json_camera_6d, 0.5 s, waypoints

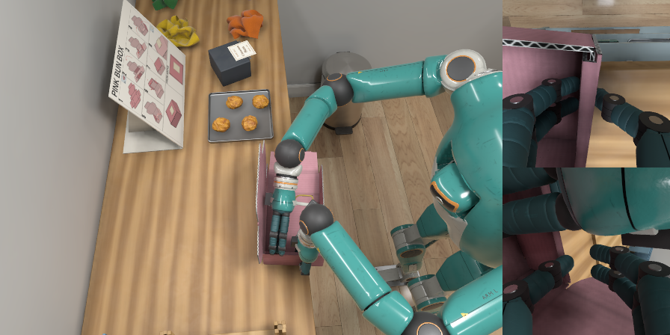R 65 198 1073, -12 99 1, -13 -1 -99, 16, tips 0 -21 148, 12 12 146, -12 12 147. L 133 240 1125, -3 54 84, -3 84 -54, 9, tips 0 12 145, 12 -13 147, -12 -14 147. Base. Camera 1115, -5 -54 -84
{"right": {"position": [0.065, 0.198, 1.073], "rotation": [0.984, 0.123, -0.130, -0.130, -0.005, -0.991], "gripper": 0.016, "thumb": [0.000, -0.021, 0.148], "index": [0.012, 0.012, 0.146], "middle": [-0.012, 0.012, 0.147]}, "left": {"position": [0.133, 0.240, 1.125], "rotation": [0.999, 0.037, 0.010, -0.026, 0.840, -0.542], "gripper": 0.009, "thumb": [0.000, 0.012, 0.145], "index": [0.012, -0.013, 0.147], "middle": [-0.012, -0.014, 0.147]}, "base": [0.000, 0.000, 0.000]}

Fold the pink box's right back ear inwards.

{"right": {"position": [0.082, 0.125, 1.096], "rotation": [0.984, 0.120, -0.134, -0.136, 0.007, -0.991], "gripper": 0.023, "thumb": [0.000, -0.026, 0.147], "index": [0.012, 0.021, 0.147], "middle": [-0.012, 0.021, 0.147]}, "left": {"position": [0.129, 0.215, 1.089], "rotation": [0.999, 0.036, 0.010, -0.025, 0.840, -0.542], "gripper": 0.028, "thumb": [0.000, 0.023, 0.145], "index": [0.012, -0.023, 0.147], "middle": [-0.012, -0.023, 0.147]}, "base": [0.000, 0.000, 0.000]}
